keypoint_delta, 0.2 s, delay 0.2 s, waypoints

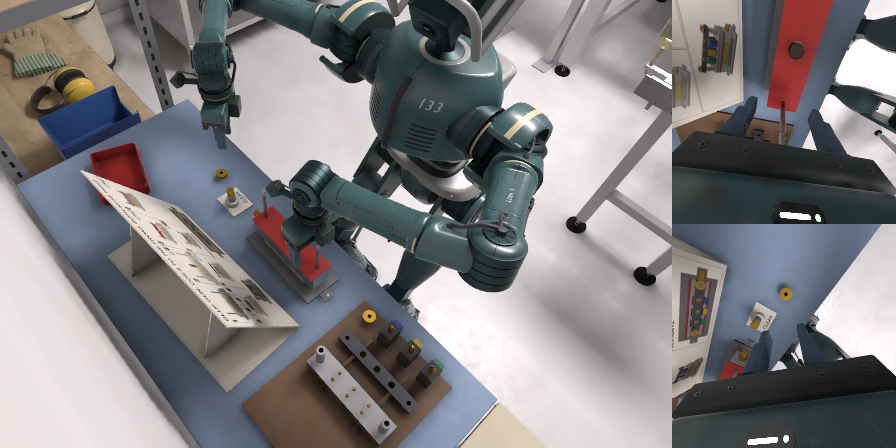R -201 826 775, -1 100 -1, 7 1 100, 36. L 4 845 501, 2 100 -1, 74 -1 67, 72. Base. Camera 984, 5 83 55, 100 -6 0

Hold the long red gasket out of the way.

R500500500500500501500500501 L457541552497501500497500499 B500500500
